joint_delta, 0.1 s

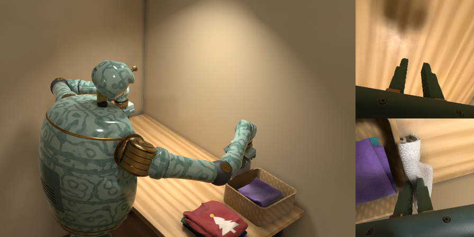R joints 74 24 -50 64 93 -108 61, 652 -211 149, 21 15 -97, -4 99 15, 9. L joints 75 79 -67 129 114 -106 -8, 391 346 182, 14 1 -99, 99 -1 14, 24. Torso joints 319. Base. Camera -548 -1109 1041, 60 68 -42, 76 -64 6

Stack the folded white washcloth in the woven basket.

R495517514485510506461496 B500500500
